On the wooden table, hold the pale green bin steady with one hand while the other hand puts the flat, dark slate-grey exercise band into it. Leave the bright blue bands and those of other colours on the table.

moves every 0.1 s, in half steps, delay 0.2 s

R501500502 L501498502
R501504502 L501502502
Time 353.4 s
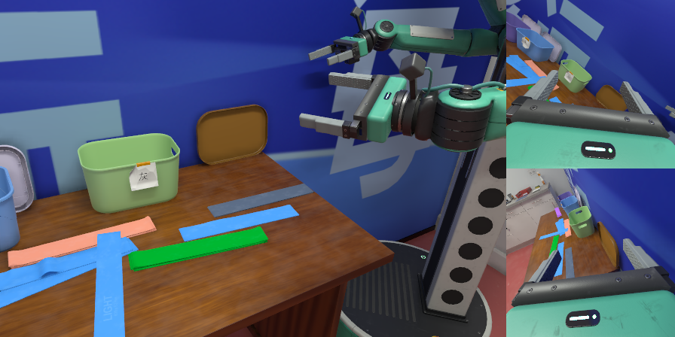C529 R550572546410529467469512594110e692553561 L527555411415507553548465581110e663535406

R501514502e500516500 L501514502e500516500
R501528502e499532498 L500530503e500532500
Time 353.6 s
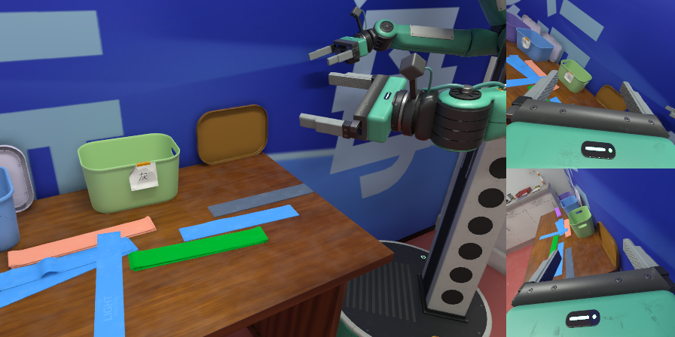C529 R550572546410530467469512594110e692553561 L527555411415507553548465581110e663535406

R500542503e500540500 L500542503e498542501
R500548503e499540506 L501546502e498544504
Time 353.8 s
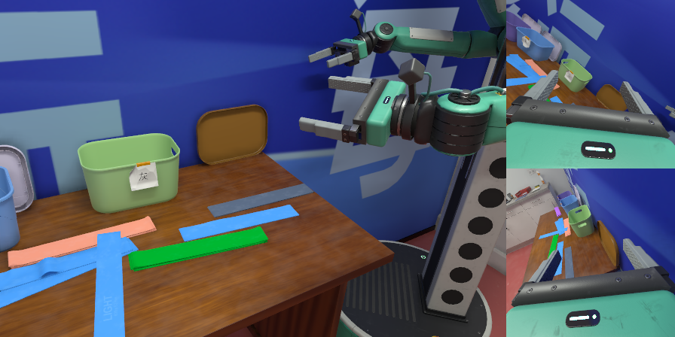C529 R550574546410530467469512594110e692555561 L527558411415507553548465581110e662537406

R501546502e499540506 L501544502e500542503
R501540502e500540500 L501538504e500540500
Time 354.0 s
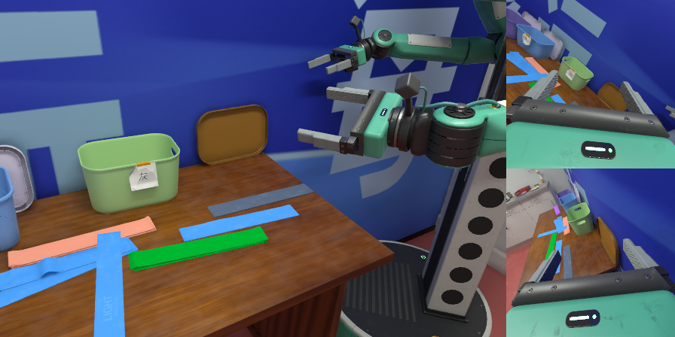C529 R550581546410530467469512594110e692561562 L527565411415507553548465581110e662544407

R501538502e499540496 L500536503e500540497
R501538502e499540496 L501536502e499540498
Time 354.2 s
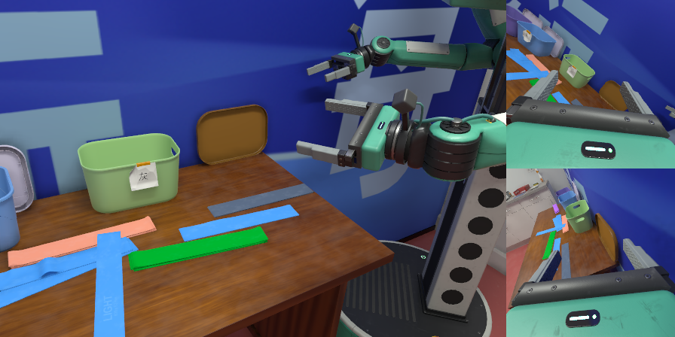C529 R550585546410529467469512594110e692564562 L527568411415507553548465581110e662546407

R501538502e500540497 L501538502e500540500
R501538502e499540498 L501538502e500540500
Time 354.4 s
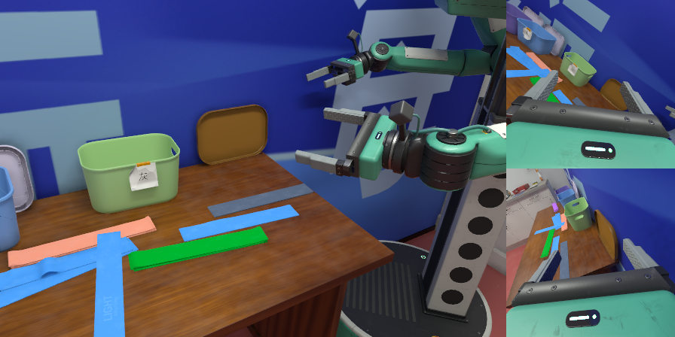C529 R550590546410530467469512594110e692570562 L527574412415506553548465581110e662553407

R501538502e499540498 L501536502e500540500
R501532502e501540494 L501530502e502536496
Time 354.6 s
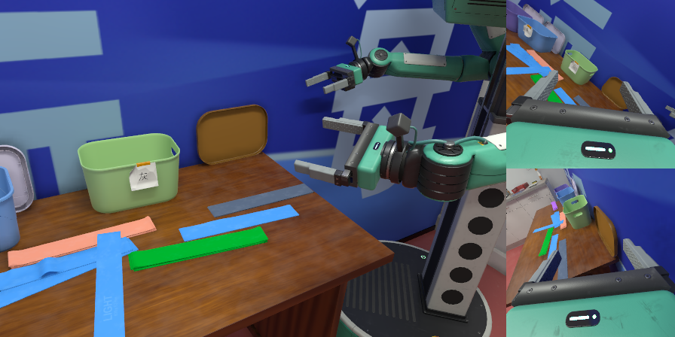C529 R550595546410530467469512594110e692575562 L527578411415506553548465581110e662558407

R501518502e498530491 L501518502e502526493
L501504502
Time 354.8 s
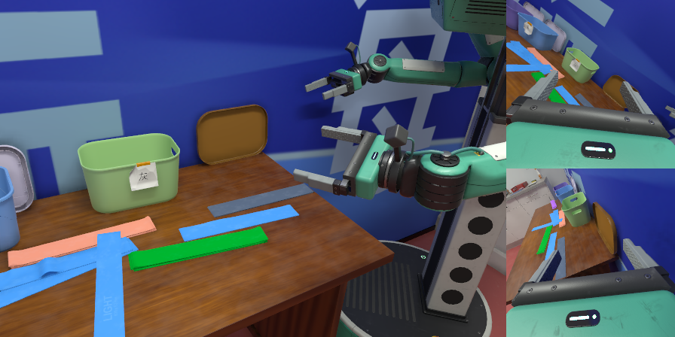C529 R550599546410530467469512594110e692579562 L527582412415506553548465581110e662562406

hold
hold
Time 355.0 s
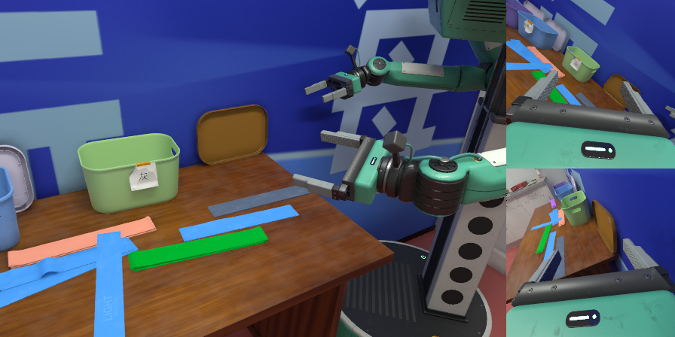C529 R550599546410529467469512594110e692581561 L527583411415506553548465581110e663563406

R500502503
hold
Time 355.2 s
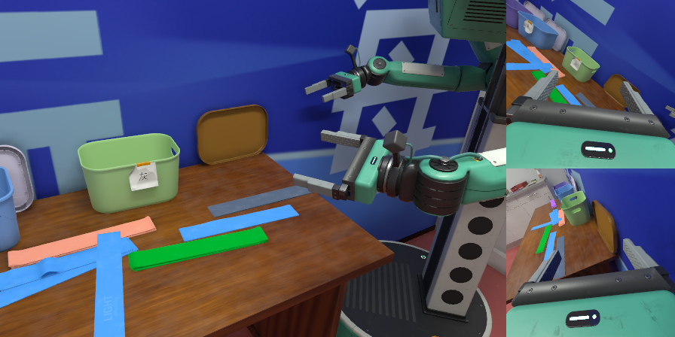C529 R550599546410529467469512594110e692581561 L527583411415506553548465581110e663563406

R496502498504498502460 L489502506499498498460
R486504488515494506460 L467508516498492494460
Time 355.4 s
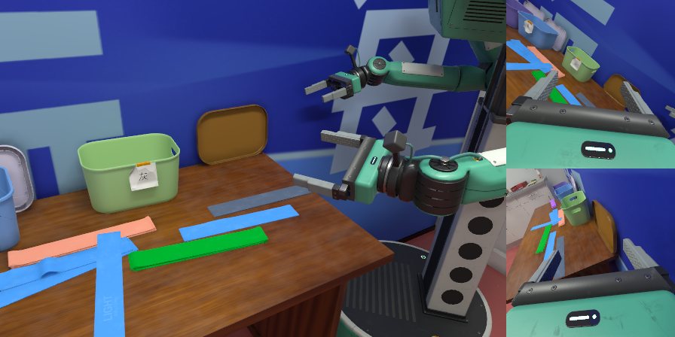C529 R550599546410530467469512594110e692581561 L527583412415507553548465581110e663563406

R475508481523490510460 L445514523494488489460
R467510478527488512460 L429516530493486488462
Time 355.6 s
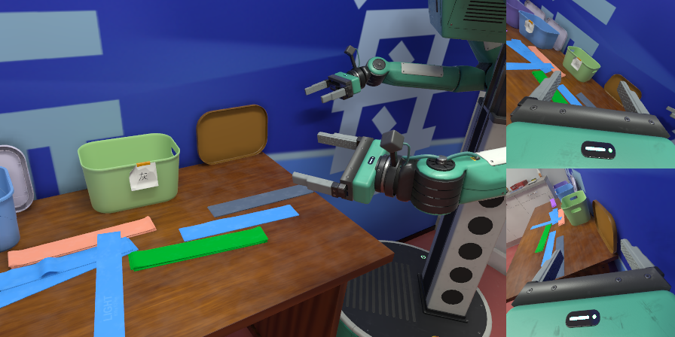C529 R550600545411529466468509594092e692581561 L525583412415508552546465582090e662563406

R466510476530486512467 L423518532493484485500
R467510475531486511500 L422520533493482485500
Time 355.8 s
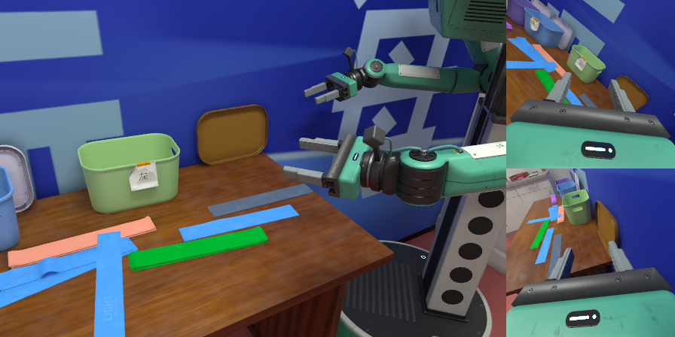C529 R545601542411529465462495593042e687584564 L516586416412514546539465585045e656563400

R469510473531486511500 L423518532492482486500
R470510475530488512500 L428516531493484488500
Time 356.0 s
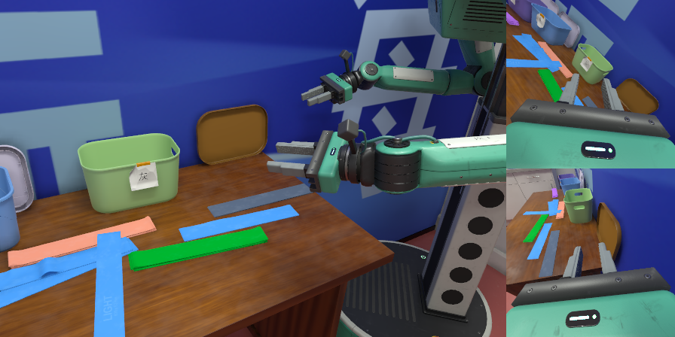C529 R541602539411529464458482589029e682586566 L507588420410520539531465588041e648559392

R470508475528488513500 L431516532494484487500e353396400
R469508476529486511500 L428516531493482485500e337400425
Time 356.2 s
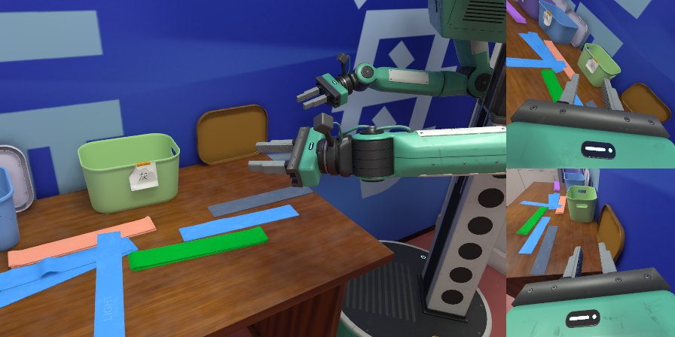C529 R538603536412530463455470584029e678588567 L499590423409525533524466591041e635550381

R469510476530486512500 L427518530490482485500e349432463
R467512475530486512500 L427518527490482485500e382480499
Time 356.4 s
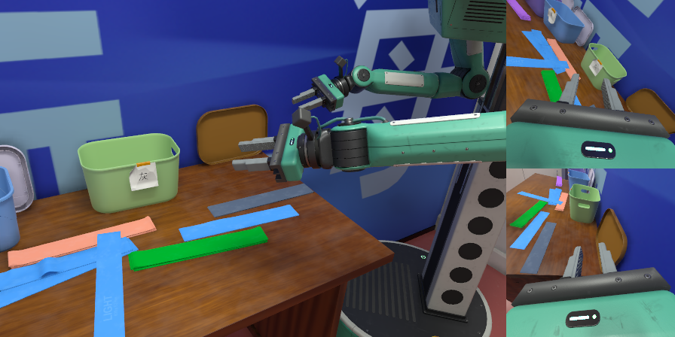C529 R534604533412530462452459578029e674589569 L491592427409531527516467593041e617539372

R470510475530486512500 L430518527493482485500e409518520
R471508472531486514500 L431518532493484485500e419532533
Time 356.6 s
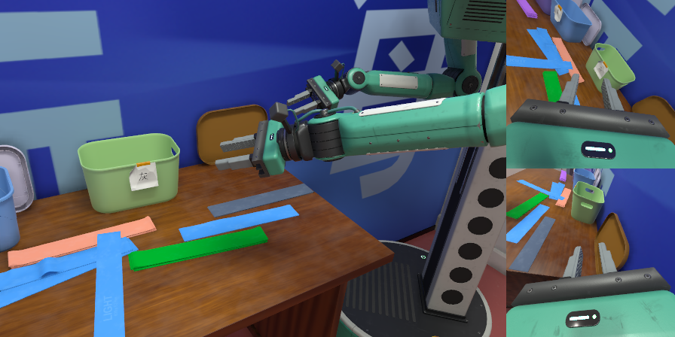C529 R530606530413530461451448569029e669591571 L482594430409536519508470595041e603537372

R469508473533486512500 L429518533493484485500e418534541
R469508473531486511500 L428516534493484485500e419536549
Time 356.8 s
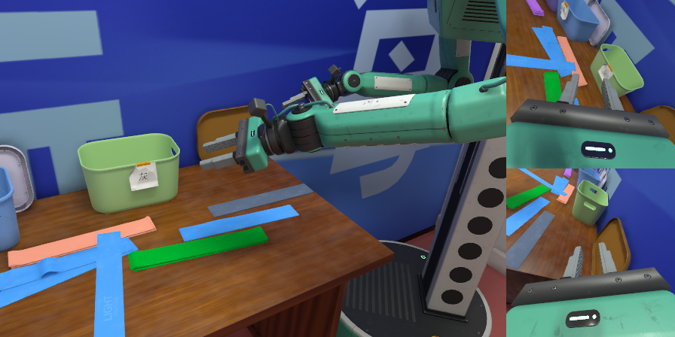C529 R526607527414531460450437560029e664592572 L474597433410542512500472596041e595541376

R467510475530486512500 L428516534493482485500e421540555
R469510473530486512500 L429516533493482485500e424540562
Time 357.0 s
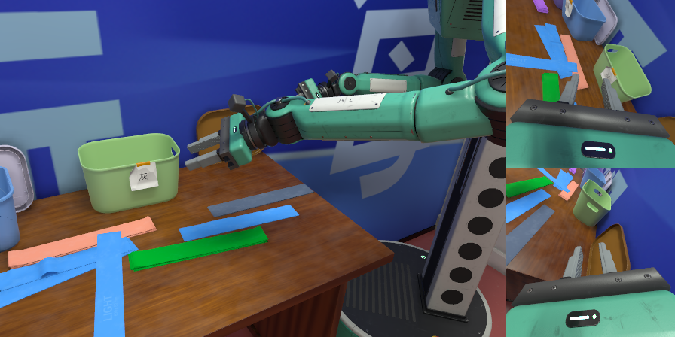C529 R524608525414532460450430551029e661592572 L468598435411546507494474596041e590543378

R470510475530486512500 L429516533493484485500e425538569
R470508475531486514500 L429514533494484487500e425536576
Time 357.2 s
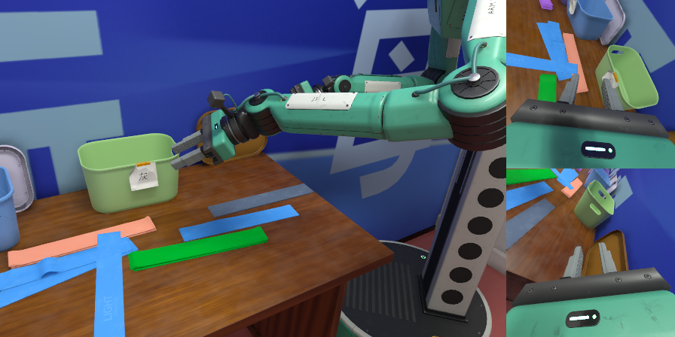C529 R519609522415533459451422540029e656593573 L459601439414551500486477596041e581547385

R470510475531486514500 L429514533494482487500
R469508473530486512500 L429514533493482485500
